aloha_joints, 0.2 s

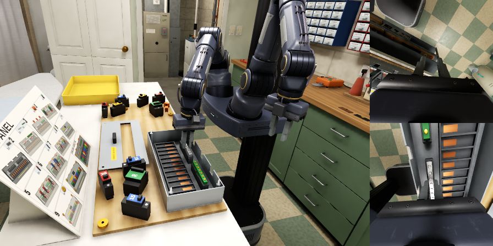R joints -60 82 -7 50 -5 64 149, 379 302 62, 3 1 -100, 100 2 3, 11. L joints 78 -12 6 121 -6 51 -45, 135 480 183, 0 0 -100, -41 91 0, 31. Torso joints 577. Base. Camera 613 1008 532, -27 -85 -45, -96 27 6
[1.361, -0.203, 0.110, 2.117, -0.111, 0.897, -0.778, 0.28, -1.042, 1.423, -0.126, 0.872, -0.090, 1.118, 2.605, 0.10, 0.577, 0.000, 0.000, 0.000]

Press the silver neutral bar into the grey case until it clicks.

[1.361, -0.208, 0.110, 2.116, -0.110, 0.902, -0.778, 0.28, -1.045, 1.414, -0.128, 0.879, -0.089, 1.120, 2.606, 0.00, 0.576, 0.000, 0.000, 0.000]
